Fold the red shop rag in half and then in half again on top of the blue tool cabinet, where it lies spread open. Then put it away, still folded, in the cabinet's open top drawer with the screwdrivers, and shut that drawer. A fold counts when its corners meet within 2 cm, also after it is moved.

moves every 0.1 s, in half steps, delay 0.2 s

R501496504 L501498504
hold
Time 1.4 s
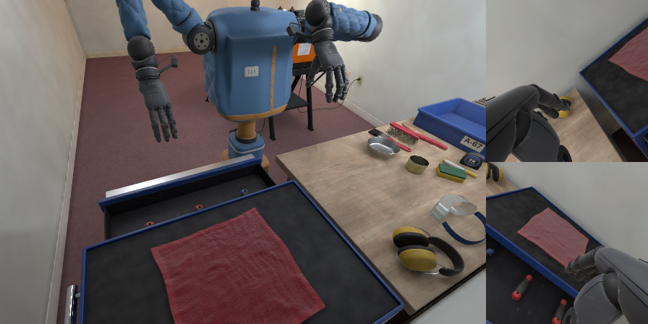C539 R443596409500600500542500409096t517487622i529606624m506607625r482607621e413493481 L562572430500600500458500591096t517513622i529394623m506393625r482393621e615539497

Rr501490501
R501498502r504458495
Rr505437468
Rr504449448
Rr501477454
hold
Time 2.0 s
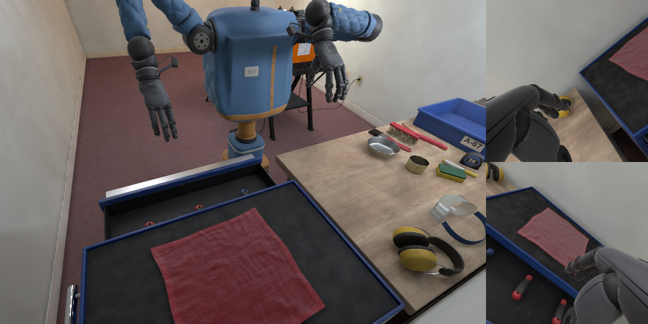C539 R443596409500600500542500409096t517487622i529606624m506607625r487551603e413493481 L562572430500600500458500591096t517513622i529394623m506393625r482393621e615539497

Rr500500492
hold
R500496502
R499492498496502499500
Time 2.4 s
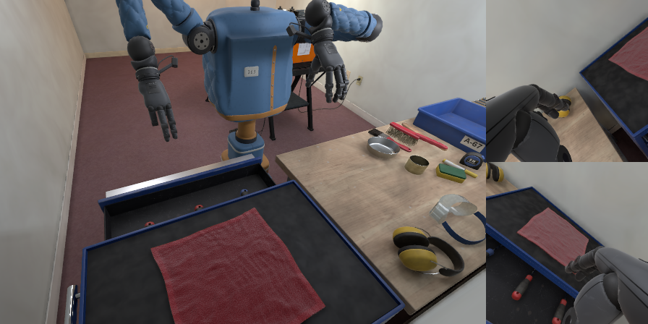C539 R443596409500600500542500409096t517487622i529606624m506607625r487540568e413493481 L562572430500600500458500591096t517513622i529394623m506393625r482393621e615539497

R496488491493502496500
R492482482491504494500
R486476472487506493500
R481470465482508490500
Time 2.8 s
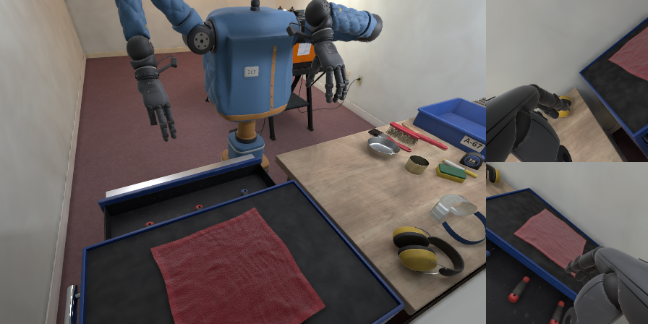C539 R443594407502600497541496409096t517487622i529606624m506607625r487540567e411494482 L562572430500600500458500591096t517513622i529394623m506393625r482393621e615539497

R476464460478512487500
R470460452476514486500
R463456448475516486500
R455454445473518485500e452544512
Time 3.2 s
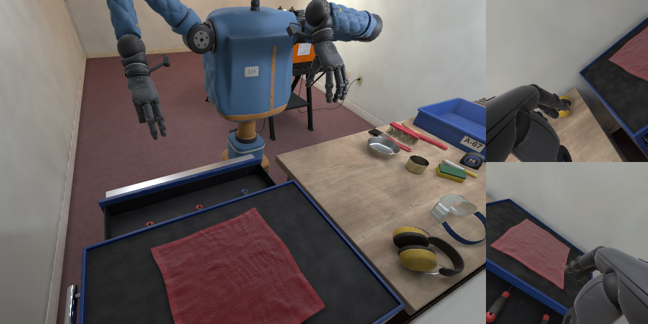C539 R439589398509598485534482408096t517487622i529606623m506607625r487540567e405498484 L562572430500600500458500591096t517513622i529394623m506393625r482393621e615539497

R448454443473520484500e448554513
R439458445473522484500e451560509
R435462444473526484500e456564504
R431466445473528484500e457572498
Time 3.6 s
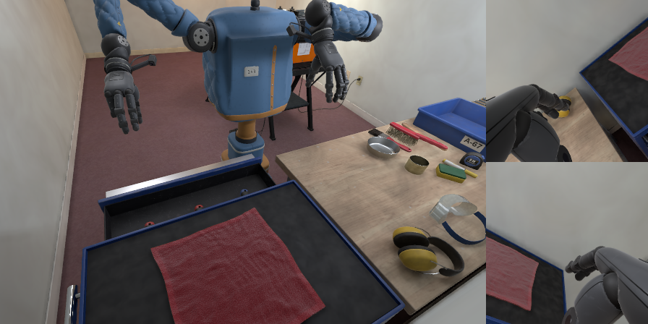C539 R429579385517592464518461410096t517487622i529606623m506607625r487540567e395507488 L562572430500600500458500591096t517513622i529394623m506393625r482393621e615539497

R430476447477530484500e461578493
R432486447481530483500e469582485
R436498448486530482500e476584478
R446508449490528483500e482588469
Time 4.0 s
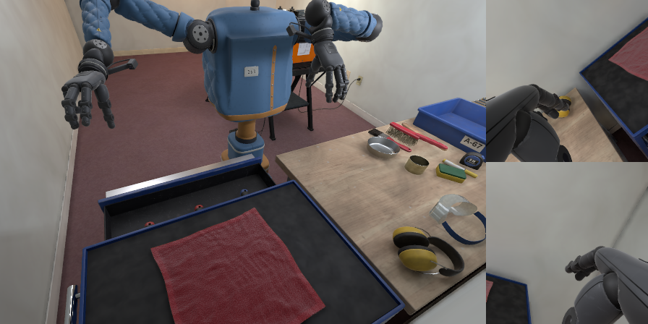C539 R413572371518580443494443418096t517487622i529606623m506607625r487540567e385522488 L562572430500600500458500591096t517513622i529394623m506393625r482393621e615539497

R460516450495526485500e493582459 L501496502
R477522449502524484500e503580451
R494528447506520485500e513576443
R508532446510516490500e523564437
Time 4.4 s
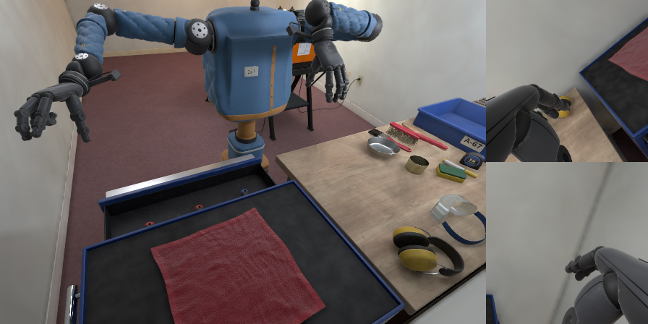C539 R400575357515574434466441426096t517487622i529606623m506607625r487540567e382545480 L562572430500600500458500591096t517513622i529394623m506393625r482393621e615539497

R520536449515512495500
R536528451518506500500e539546429
R552524454521500505500e548534427
R561514459524494512500e554516428
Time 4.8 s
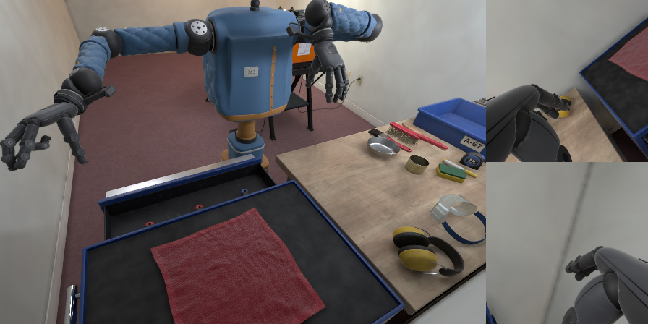C539 R402584345514579441454452425096t517487622i529606623m506607625r487540567e388557466 L562572430500600500458500591096t517513622i529394623m506393625r482393621e615539497

R563508465527488518500e557504433
R562496473526484520500e557494439
R562486479526480522500e560488444
R565476486523476524500e562480446
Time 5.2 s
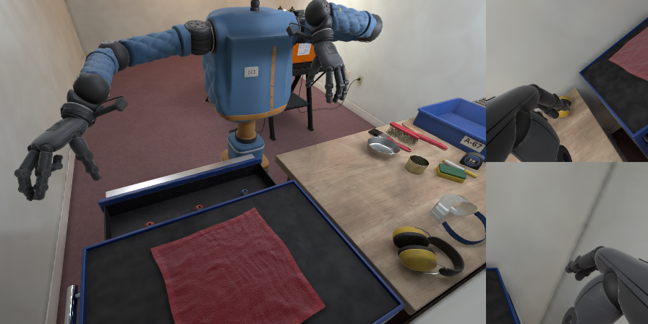C539 R415588336509590458464464414096t517487622i529606623m506607625r487540567e400558451 L562572430500600500458500591096t517513622i529394623m506393625r482393621e615539497

R566466491521474523500e559468456
R563456496517474522500e556464462
R559446501515474522500e555464466
R556442505513474522500e556460472
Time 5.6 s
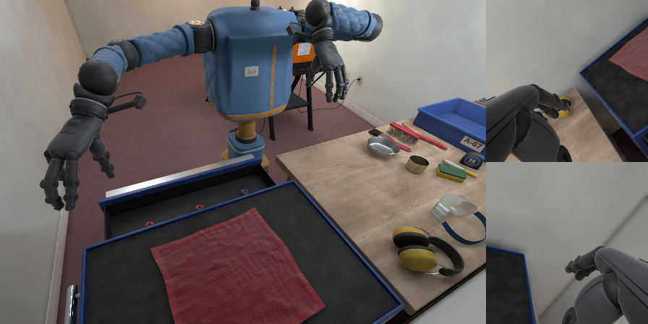C539 R429583333499597476486476404096t517487622i529606623m506607625r487540567e412552442 L562572430500600500458500591096t517513622i529394623m506393625r482393621e615539497

R550438507512474519500e555458476
R542438512510476517500e550458481
R540440513507478516500e542460485
R534442514505480515500e537462492
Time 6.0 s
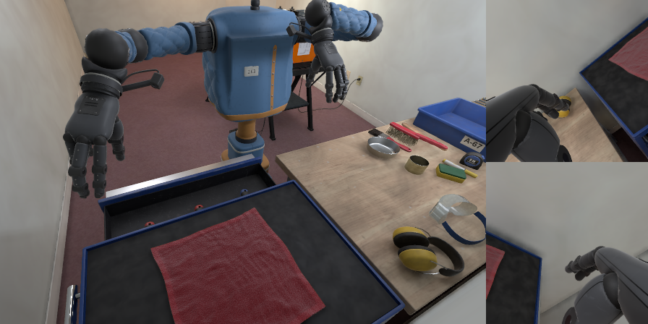C539 R440571333487598485509486401096t517487622i529606623m506607625r487540567e423543437 L562572430500600500458500591096t517513622i529394623m506393625r482393621e615539497

R527448515505484513500e539468491
R523454516504486509500e532470493
R520462513503488507500
R512470511503490507500
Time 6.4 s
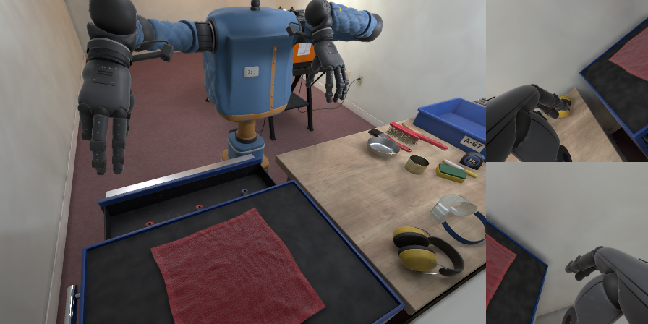C539 R446560335479597487522491403096t517487622i529606623m506607625r487540567e428537436 L562572430500600500458500591096t517513622i529394623m506393625r482393621e615539497

R510478510501494504500
R504488507500498502500
hold
hold
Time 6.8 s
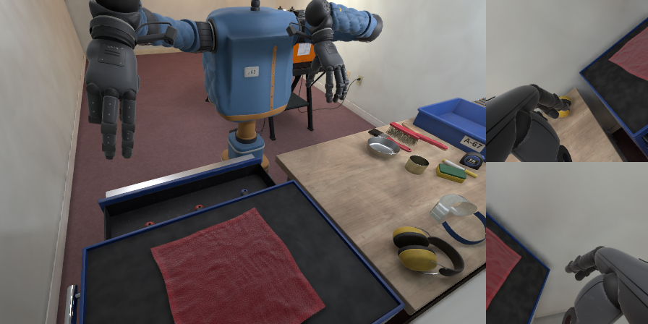C539 R449554337476596487530494405096t517487622i529606623m506607625r487540567e431533436 L562572430500600500458500591096t517513622i529394623m506393625r482393621e615539497

hold
R503496507
hold
Lr500505501
Lr502527499
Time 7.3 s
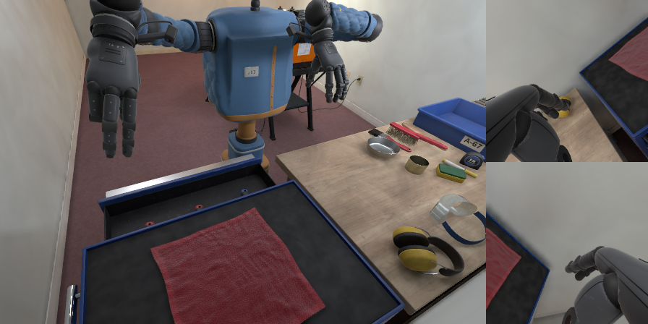C539 R450554337476596487530494405096t517487622i529606623m506607625r487540567e431533436 L562572430500600500458500591096t517513622i529394623m506393625r482393621e615539497

Lr505559478
Lr504558453
Lr502535450
Lr500509468
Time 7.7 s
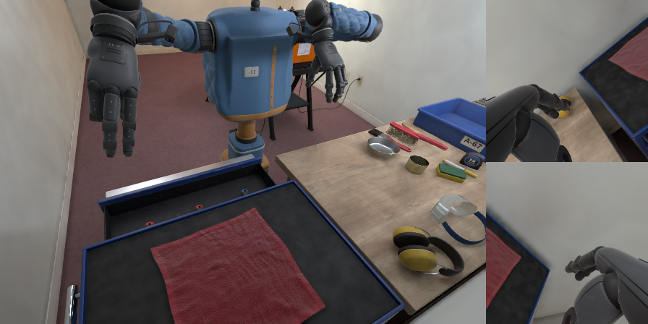C539 R449554337476596487530494405096t517487622i529606623m506607625r487540567e431533436 L562572430500600500458500591096t517513622i529394623m506393625r485425618e615539497

hold
Lr500500496
Rt500504501i500496501m500496500 L496496499498500501500t500496501i500504501m500504500
Rt500510502i499491501m500490500 L485490484494502507500t500490502i499509501m500510500
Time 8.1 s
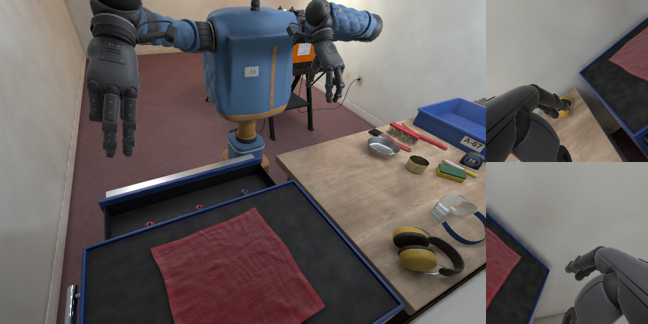C539 R449554337476596487530494405096t517487622i529606623m506607625r487540567e431533436 L562572430500600500458500591096t517513622i529394623m506393625r487460568e615539497

Rt500510501i499489501m500488500 L469482466493504513500t500489501i499511501m500512500
Rt500511501i499488500m500488500 L452476448488504518500t500488501i499512500m500512500
Rt500512500i499489500m500488500 L443472436484506523500t500488500i499512500m500512500
Rt500512500i499489500m500488500 L440470431484506525500t500488500i499511500m500512500
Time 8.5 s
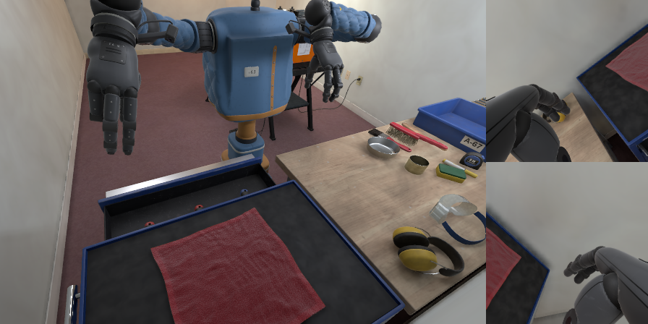C539 R449554337476596487530494405085t517496624i528597625m506598625r487540567e431533436 L558570425495600497459500591085t517504624i528403625m506402625r487460567e612540496

Rt500512500i499488500m500488500 L439468428482506525500t500489500i499512500m500512500e452504477
Rt500512500i499489500m500488500 L439468428482506527500t500489500i499511500m500512500
Rt500502500i500499500m500499500 L438468430482508527500t500495500i500502500m500503500e446502477
Rt500513498i500495499m500494498r500500498 L439470428482508527500t500502500i500501500m500501500e444486483
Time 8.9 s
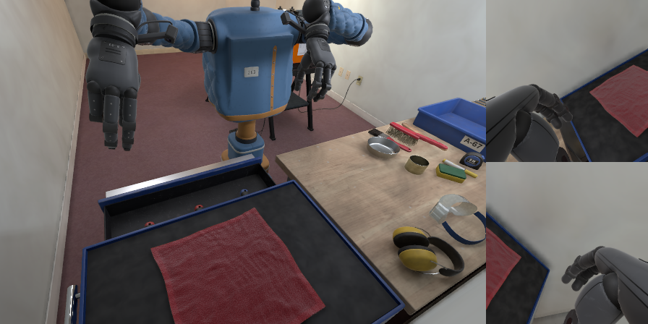C539 R449554337476596487530494405053t517511624i527580625m506581625r487540567e431533436 L542564407475596485463504593053t517489624i527420625m506419625r487460567e599541489

Rt500501500i500497500m500497500r500500501 L439470428482506525500t500499500i500502500m500502500e437476488
R501498504t500499500i500499500m500499500r500500501 L440472433482506525500t500496500e429476486
Rt501510498i499493499m500494499r500500499 L446474440484504523500e427484489
Rt499500500i500499500m500499500r500501500 L461476454488502518500t500490499i500506499m500505499r500500499e434492493
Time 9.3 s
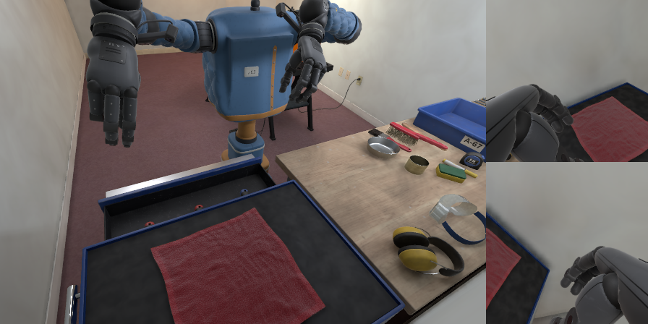C539 R449554337476596487530494405040t517519623i526575625m506575624r487540566e431533436 L527557390456587476467509594046t517486624i526423625m506423625r487460567e586537485

Rt500505500i500497500m500497500r500500499 L476484472491502512500t500499500i500501500m500501500r500499500e450498495
Rt499495501i500503501m500503501r500500501 L490490490i500499500r500499500
Ri500502500 Lr500500501
Rt500497500 L503496507498500500500m500499500
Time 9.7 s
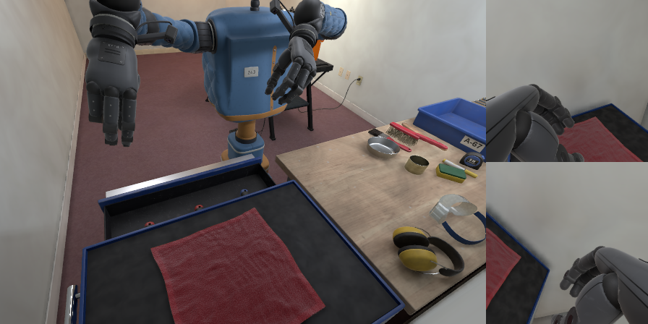C539 R449554337476596487530494405035t517522623i526573624m506573624r487540566e431533436 L519554380446579472468512594036t517479624i526427625m506426624r487460566e576535484

hold
hold
hold
hold
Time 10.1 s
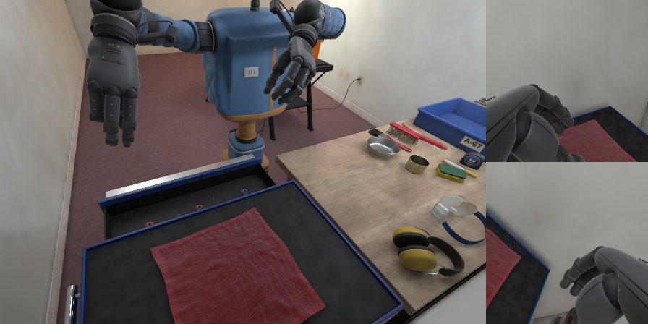C539 R449554337476596487530494405040t517519623i526575624m506575624r487540567e431533436 L519553380446579471468513594040t517481624i526425625m506425624r487460567e576535484

R502496509 L502496509
R502494511 L502494511
hold
hold
hold
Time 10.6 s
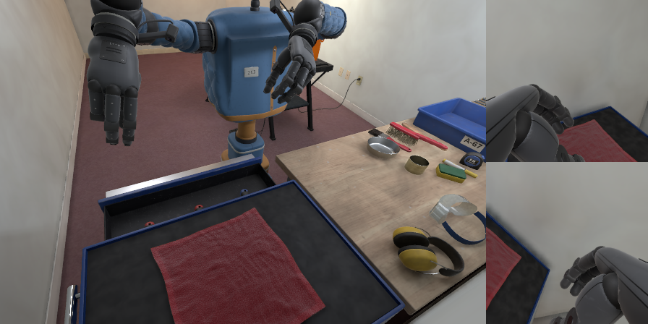C539 R449554337476596487530494405040t517519623i526575624m506575624r487540567e430533436 L519553380446579471468513594040t517481624i526425625m506425624r487460567e577535484

R503498505 L503500505
R503502505 L503504507e497518495
R503510505e508524494 L503512507e496532493
R501520504e508538492 L501520504e496542493
R501530504e508544492 L501528502e496548493
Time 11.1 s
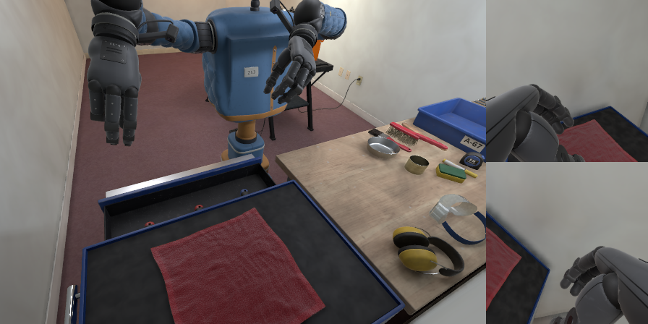C539 R450554337476596486530494405040t517519623i526575624m506575624r487540567e430535436 L519554381446579471468513594040t517481624i526425625m506425624r487460567e577538484

R501534504e506550491 L501534504e498554491
R501538506e504556491 L501540504e500560492
R503544507e502558490 L503546505e500562490
R503552505e502564490 L501554504e502568490
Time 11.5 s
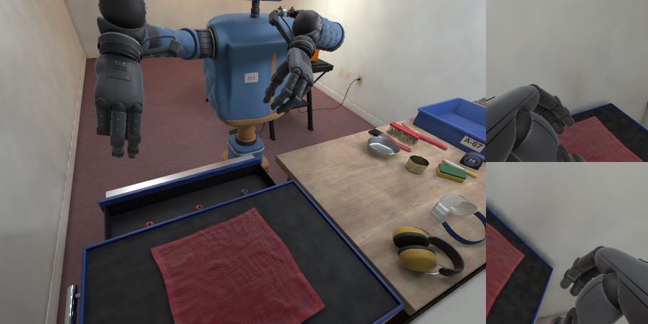C539 R450562337476596487530494405040t517519623i526575624m506575624r487540567e430546434 L519562380446579471468512594040t517481624i526425625m506425624r487460567e578550482

R501550504e504560491 L501550504e500564490
R499544504e504556491 L501542504e500558490
R501538504500500500500e507552489 L503540505e502556492
R503538505e507550489 L503540505e500552490
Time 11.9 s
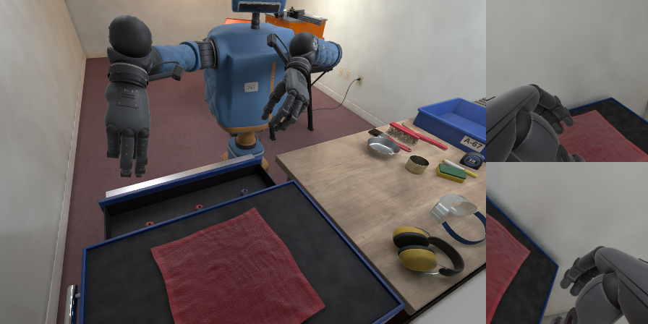C539 R450574337476596487530494405040t517519623i526575624m506575624r487540567e428560433 L519574380446579471468513594040t517481624i526425625m506425624r487460567e580564480

R503540505e504550491 L503540505e500552490
R501538504e504548491 L501536504e498552489
R499538504e504550491 L499538504e498552489
R501540504e505552489 L499540504e500554490
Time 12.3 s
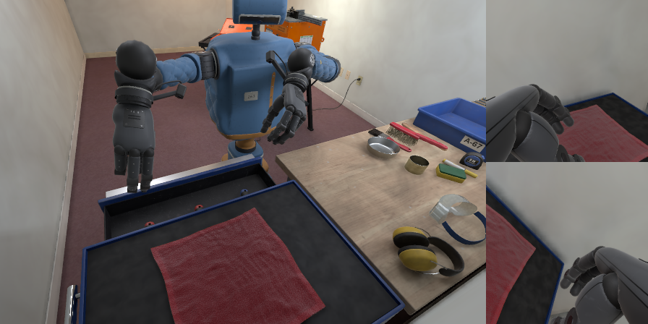C539 R450584337476596487530495405040t517519623i526575624m506575624r487540567e427571431 L519583380446579471468512594040t517481624i526425625m506425624r487460567e581576478

R501542504e505552489 L503542505e503556488
R503538503e505548489 L503540505e502554490
R501530504e504540491 L501532504e500544490
R501534504e504544491 L501534504e501546488
